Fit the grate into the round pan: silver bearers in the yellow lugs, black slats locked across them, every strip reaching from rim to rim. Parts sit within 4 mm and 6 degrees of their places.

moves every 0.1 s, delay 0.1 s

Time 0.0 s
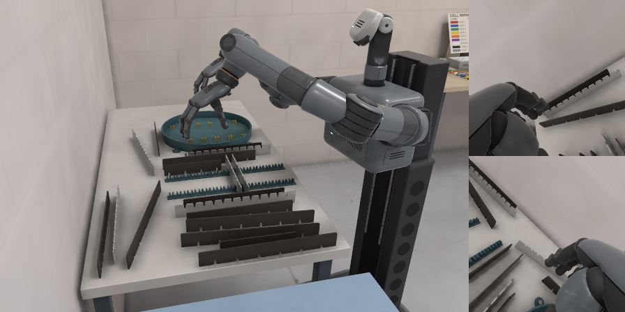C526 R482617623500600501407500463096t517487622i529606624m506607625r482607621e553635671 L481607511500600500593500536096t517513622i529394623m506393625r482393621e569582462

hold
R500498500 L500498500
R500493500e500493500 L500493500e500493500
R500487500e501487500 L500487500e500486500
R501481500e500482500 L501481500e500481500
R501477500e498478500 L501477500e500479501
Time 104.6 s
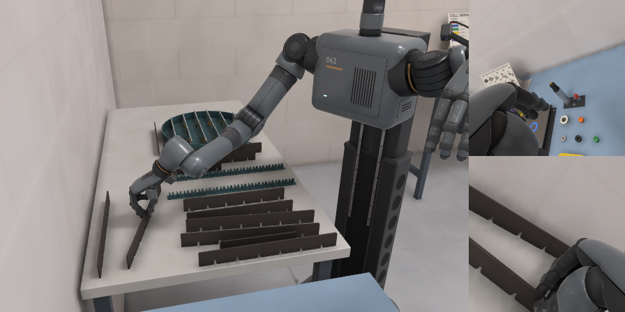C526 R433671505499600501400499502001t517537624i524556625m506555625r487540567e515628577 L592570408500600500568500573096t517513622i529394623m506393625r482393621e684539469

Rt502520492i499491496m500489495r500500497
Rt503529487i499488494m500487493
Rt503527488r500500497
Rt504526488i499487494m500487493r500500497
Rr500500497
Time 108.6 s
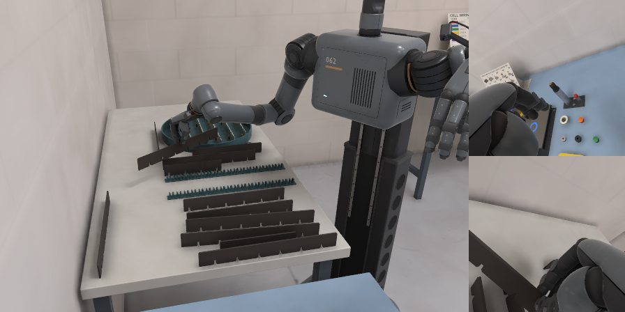C526 R451654599496600504421494561000t517540623i524555624m506553624r486542557e547636626 L592570408500600500568500573096t517513622i529394623m506393625r482393621e684539469

R511498554500511500500e521494515
R511498554500511500500e520495513
R511498554501512500500e519495511
R511498554501512500500e517494510
R511498554501511500500e515494509
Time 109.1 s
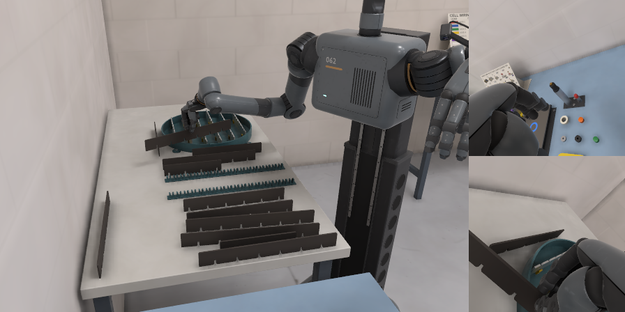C526 R457654626496600504434494575000t517540623i524555624m506553624r486542557e559633633 L592570408500600500568500573096t517513622i529394623m506393625r482393621e684539469

R512498554501511500500e513494508
R512497554501511500500e510494508
R511497554501511500500e507494508
R511498554501512500500e505494508
R511498553501512500500e503494508
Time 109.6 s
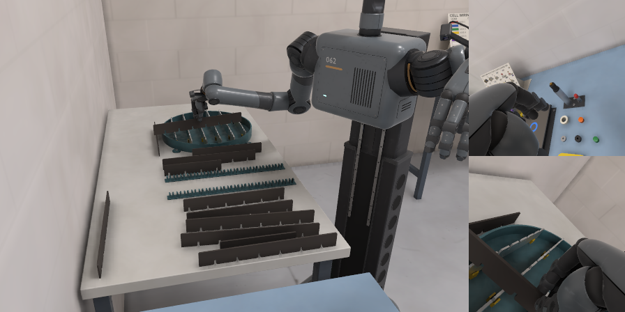C526 R463654659498600505454494588000t517540623i524555624m506553624r486542557e565629638 L592570408500600500568500573096t517513622i529394623m506393625r482393621e684539470

R511498552501511500500e501494508
R510499545500509500500e500495506
R507502531500507501500e500496504
R504502518501504501500
hold
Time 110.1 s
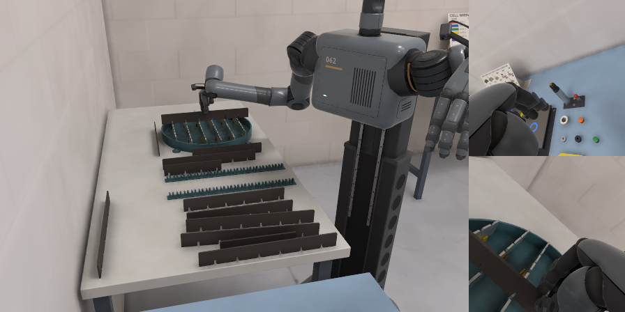C526 R468655683498600505470495595000t517540623i524555624m506553624r486542557e566626641 L592570408500600500568500573096t517513622i529394623m506393625r482393621e684539469

R500498500501500500500
hold
hold
Rt504524489i499485494
hold
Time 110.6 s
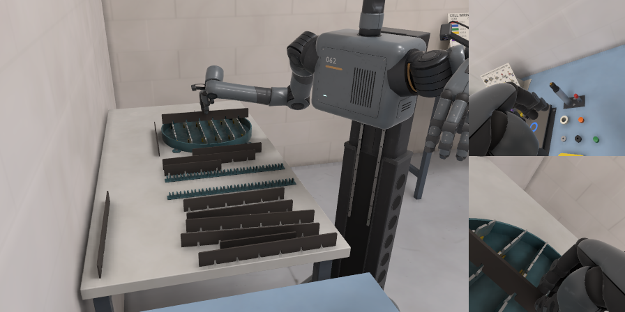C526 R468656683499600506470494595000t517540623i524555624m506553624r486542557e566626642 L592570408500600500568500573096t517513622i529394623m506393625r482393621e684539470

R501497499
hold
hold
hold
R500499500
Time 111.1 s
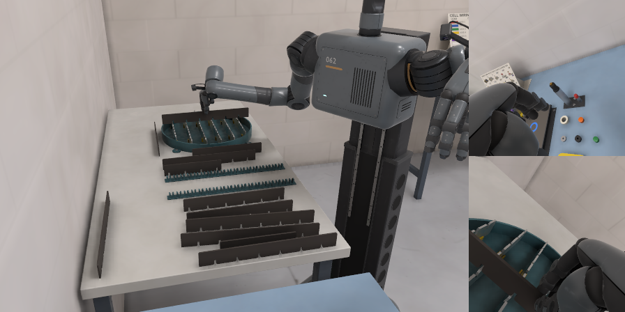C526 R468656683499600506470494595000t517540623i524555625m506553624r486542557e566626642 L592570408500600500568500573096t517513622i529394623m506393625r482393621e684539470

R500500500500498501500
R500501499500498502500
R501502499
R501503500
R501503500
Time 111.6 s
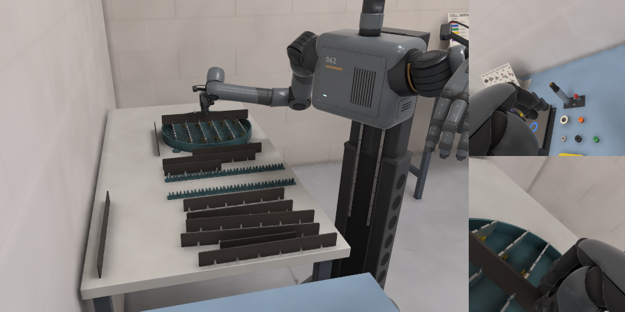C526 R468657683497600506468493595000t517539623i524555625m506553624r486542557e567627641 L592570408500600500568500573096t517513622i529394623m506393625r482393621e684539470

R500503499
R500503499
R501503500
R501503500
R500503499
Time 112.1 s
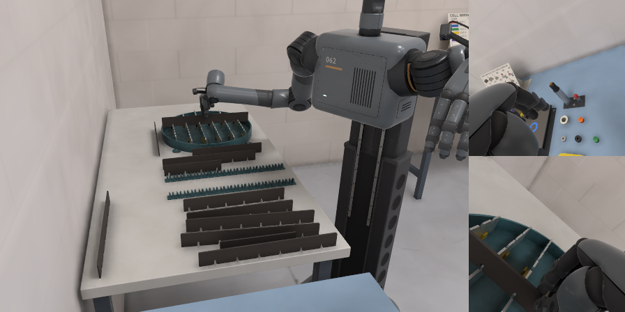C526 R468660683497600506469493595000t517539623i524555625m506553624r486542557e567627640 L592570408500600500568500573096t517513622i529394623m506393625r482393621e684539469

R500503499
R501503499
R501503500
R500503500
R500504499
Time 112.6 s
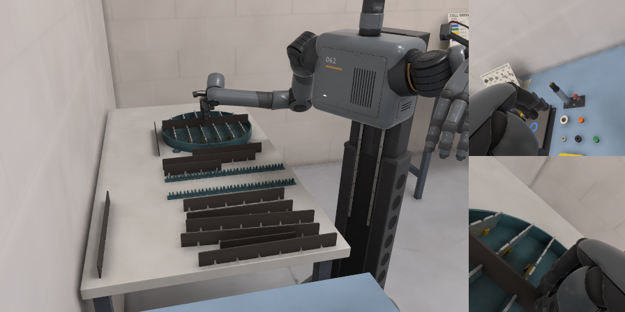C526 R468663683497600506469493595000t517539623i524555625m506553624r486542557e567628640 L592570408500600500568500573096t517513622i529394623m506393625r482393621e684539469

R500504499
R500503499
R500502500
hold
hold
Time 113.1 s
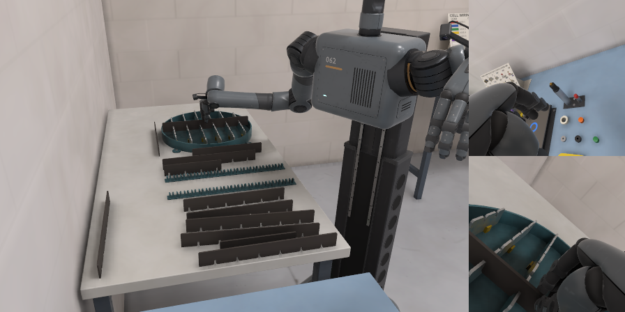C526 R468666683497600506468493595000t517539623i524555625m506553624r486542557e567628639 L592570408500600500568500573096t517513622i529394623m506393625r482393621e684539469

hold
hold
R500500500t501513496i499492497m500493497
Rt500501500i500500501m500499500
Rt500499500i500501500m500501500
Rt500499499i500501499m500502499
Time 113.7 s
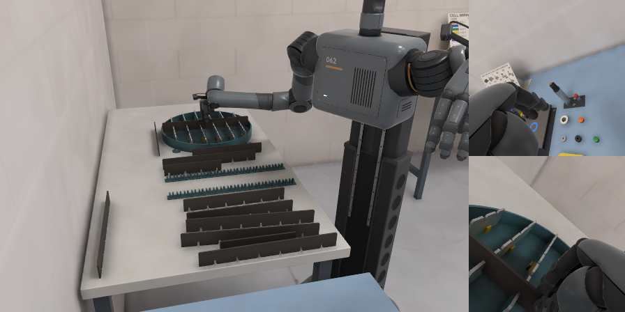C526 R468665683497600506468493595000t517538623i524555625m506554625r486542557e567628639 L592570408500600500568500573096t517513622i529394623m506393625r482393621e684538470

R500501501t500499499i500503499m500502499
Rt500498500m500503500
Rt500497500i500504500m500503500
Rt500497500i500502500
Rt500498500i500502500m500502500r500499502
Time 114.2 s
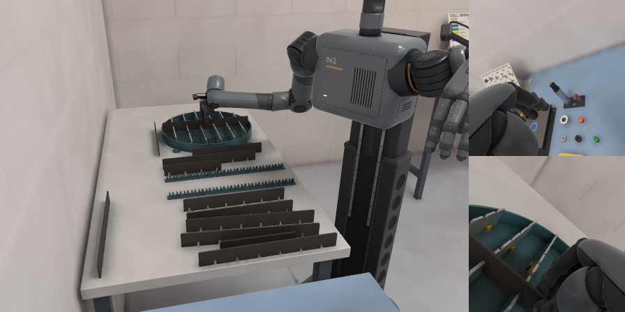C526 R468666684497600506469493595006t517535623i525559625m506557624r486542557e567628639 L592570408500600500568500573096t517513622i529394623m506393625r482393621e684539470

Rm500502500r500499505
Rr500499505
Rm500501501r500499506
Rr500499505
hold
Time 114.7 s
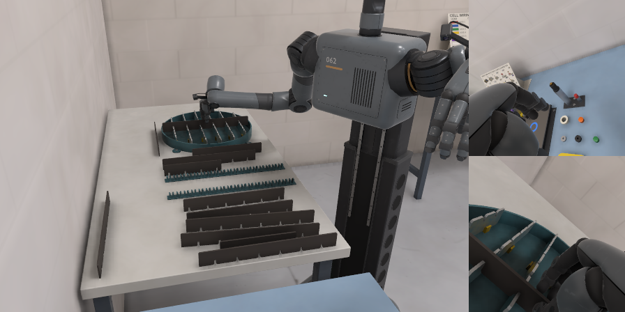C526 R468666684497600506469493595011t517533623i525561625m506560624r487541563e567628639 L592570408500600500568500573096t517513622i529394623m506393625r482393621e684539470

R500496500
R500487500
R499480497500497500500
R498477490500493500500
R495481478500487500500e508494506
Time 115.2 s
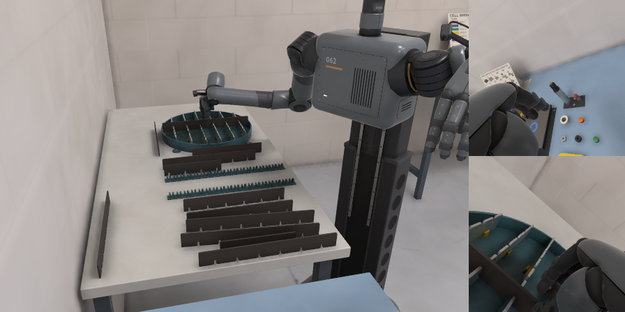C526 R467661683496600506467493594011t517533623i525561625m506560625r487540566e567627640 L592570408500600500568500573096t517513622i529394623m506393625r482393621e684539470

R491490464500478500500e513494506
R490497455500472500500e515494504
R491499452500471500500
R491499452500471500500
R492500452499471500500
